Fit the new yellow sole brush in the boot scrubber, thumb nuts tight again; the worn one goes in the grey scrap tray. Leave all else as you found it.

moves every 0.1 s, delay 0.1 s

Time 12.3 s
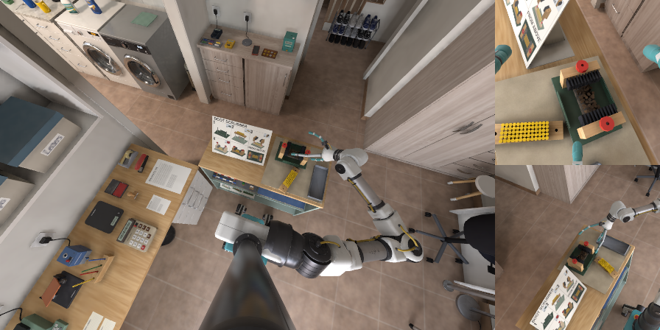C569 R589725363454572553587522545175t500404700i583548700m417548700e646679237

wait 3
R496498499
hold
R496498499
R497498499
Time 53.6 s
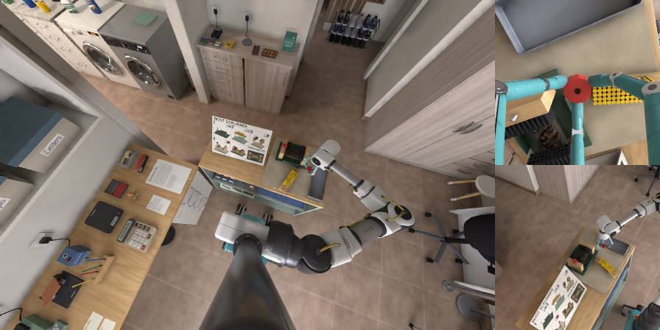C569 R605764344500600501403500476029t500479698i518511699m482510699e643674262

R495560478499555500500
R497556484500543500500
R497549490500530500500
R498537495501518500500t500516495i480487492m522486491
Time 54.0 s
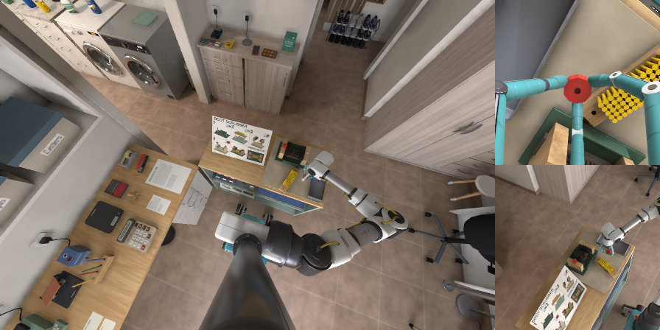C569 R603781336500600499406500535029t500479698i518511699m482510699e642682258

R498527497t500513496i484489494m518488493
R499518499
R499513499i484490494m518489493e498504502
Re499501502
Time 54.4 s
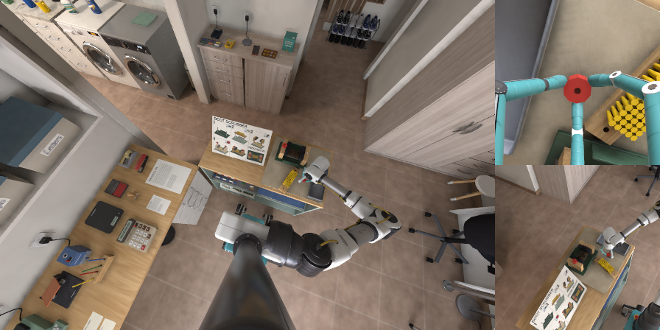C569 R603792335499600500413500549030t500478698i519511699m482510699e640687257

hold
hold
Rt500516496i481488493m521487492
Rt500518495i478487491m524485490
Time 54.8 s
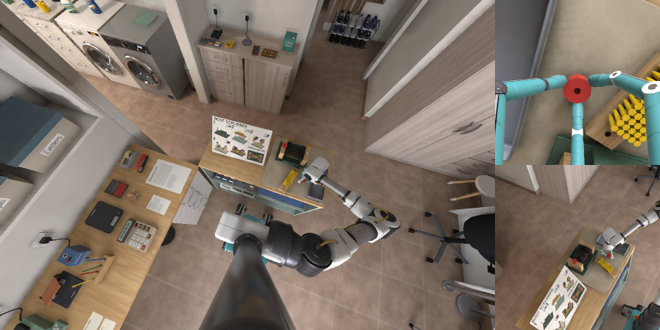C569 R603793335499600500413499549030t500478698i519511699m482510699e640688258

Rt500520494i475485490m526484489
Rt500515495i481489493m520488492
Rt500505499i494496498m507496498
Rt500499500i501500500m499500500
Rt500499500i501501500m499501500
Rt500498500i501501500m499501500
Rt500498500i502501500m498501500
Rt500494500i505503500m494503500
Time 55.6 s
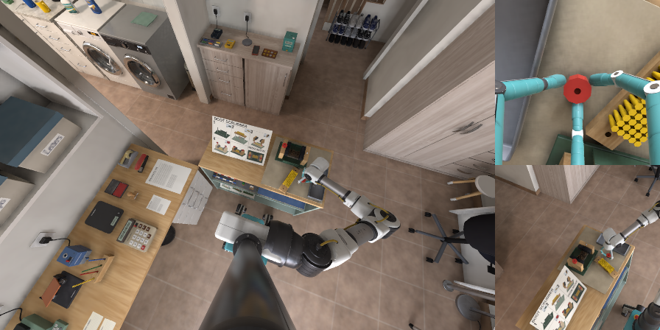C569 R603794335499600500413500549034t500476698i521512699m480512699e640688258

Rt500493500i506504500m492504500
Rt500495501i505503501
Rt500497501
hold
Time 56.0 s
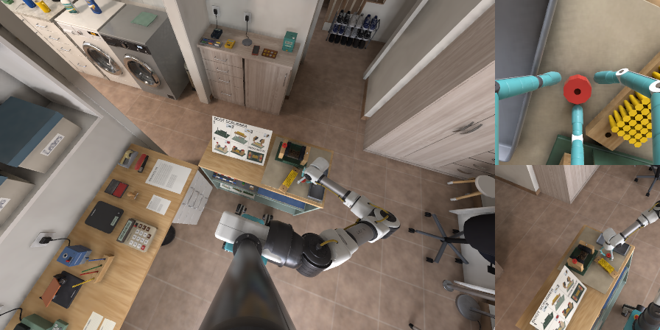C569 R603794335499600500413500549049t500469699i527515699m473515699e640688258

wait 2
R498498499
R498496499
R499487499
R499476500500501500500
R497466504500507500500
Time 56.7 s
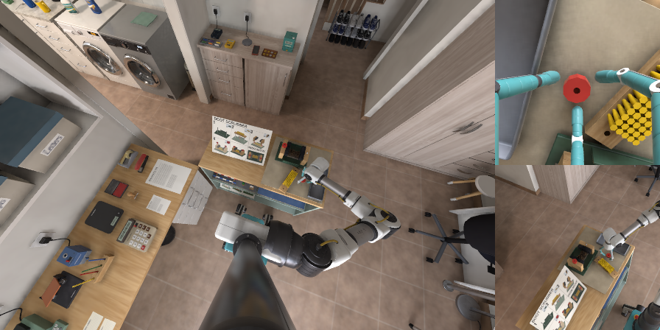C569 R603792335499600500413499549052t500468700i528516700m472516699e640687257

R492461509500515500500
R485460522500529500500
R478462534499542500500e491497531
R473467542499552500500e486501540
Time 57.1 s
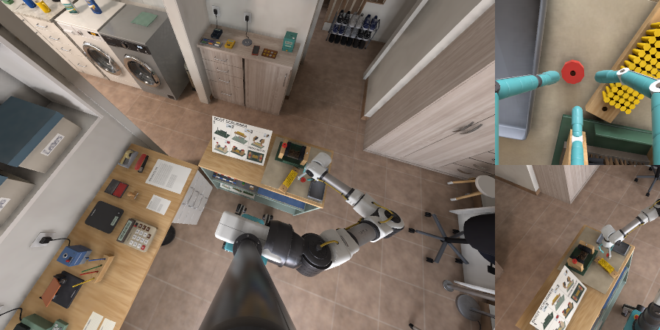C569 R601781339499600501423499564052t500468700i528516700m472516699e641684258

R471472546499558500500e482504543
R471476546500561500500e479507542
R472479544500563500500e478507540
R473480543500564500500
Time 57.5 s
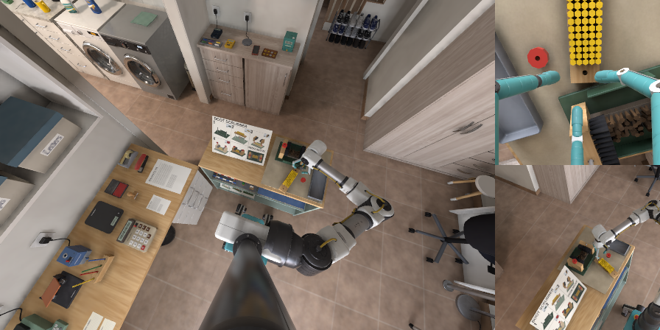C569 R593773352500600500472500596052t500468700i528516700m472516699e636685271

R473481542500564500500
R473481541500564500500
R473481541500563499500
R473480543500563499500e469504538
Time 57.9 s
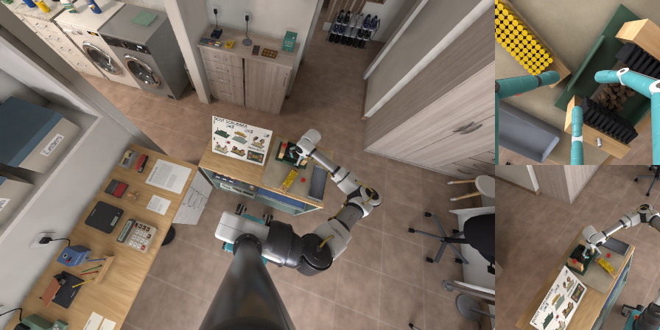C569 R586767365499600500538501593052t500468700i528516700m472516699e629688283

R472480544501563499500e466502540
R470478548501563499500e463499540
R469478549501560500500e459498542
R470478547501552500500
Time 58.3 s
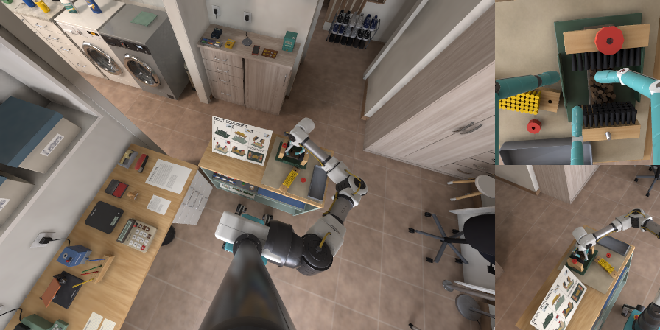C569 R578762379500600499587500550052t500468700i528516700m472516699e619689295

R473480541501542500500
R480486528501527499500
hold
hold
